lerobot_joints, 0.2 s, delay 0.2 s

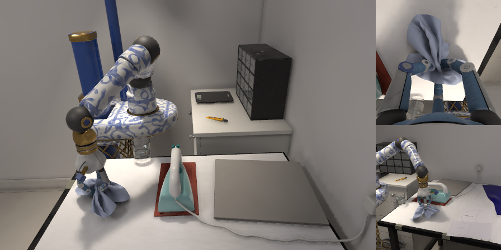R joints 67 56 -51 88 49 60 77, -20 -519 71, 1 0 -100, -88 47 -1, 10, tips 0 -15 145, 11 6 144, -10 6 144. Torso joints 489. Camera 286 -1172 618, 0 90 -45, 100 -1 -4
{"j1.pos": 66.9, "j2.pos": 56.4, "j3.pos": -50.9, "j4.pos": 88.2, "j5.pos": 49.0, "j6.pos": 59.6, "j7.pos": 76.9, "grip.pos": 7, "thumb_x.pos": 0.0, "thumb_y.pos": -15.2, "thumb_z.pos": 144.8, "index_x.pos": 10.9, "index_y.pos": 6.1, "index_z.pos": 144.4, "middle_x.pos": -10.2, "middle_y.pos": 5.7, "middle_z.pos": 144.4, "t1.pos": 488.7}

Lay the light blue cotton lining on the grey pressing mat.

{"j1.pos": 62.6, "j2.pos": 47.1, "j3.pos": -55.8, "j4.pos": 87.5, "j5.pos": 41.0, "j6.pos": 67.9, "j7.pos": 77.1, "grip.pos": 5, "thumb_x.pos": 0.0, "thumb_y.pos": -14.6, "thumb_z.pos": 144.5, "index_x.pos": 9.7, "index_y.pos": 5.6, "index_z.pos": 143.8, "middle_x.pos": -8.8, "middle_y.pos": 5.0, "middle_z.pos": 143.7, "t1.pos": 488.7}
